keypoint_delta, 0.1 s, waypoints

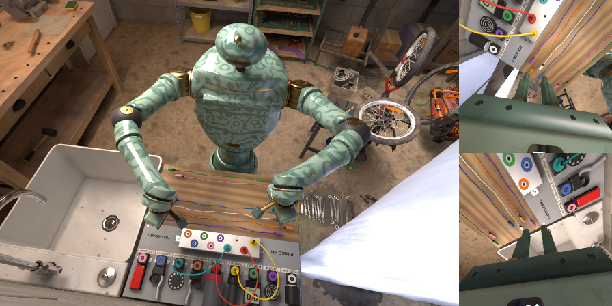R -203 802 267, -15 99 6, -41 -1 -91, 23. L 175 745 260, 7 100 1, -27 1 96, 23. Base. Camera 997, 2 83 55, 100 -3 0

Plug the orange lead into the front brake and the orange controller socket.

R522542524443484518451485514 L504561507567488508556488505 B500500500
